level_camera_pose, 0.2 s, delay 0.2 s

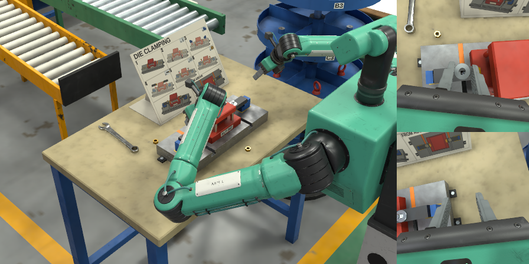R 241 1090 1770, -42 82 40, 70 1 72, 47. L -28 1104 1482, -33 81 48, 83 1 55, 30. Base. Camera 1245, 0 62 79, 100 1 0
R560773692458582540570501572047 L493776620467581548583501555030 B500500500

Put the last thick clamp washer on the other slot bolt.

R560772692 L495778622468581549584500554000
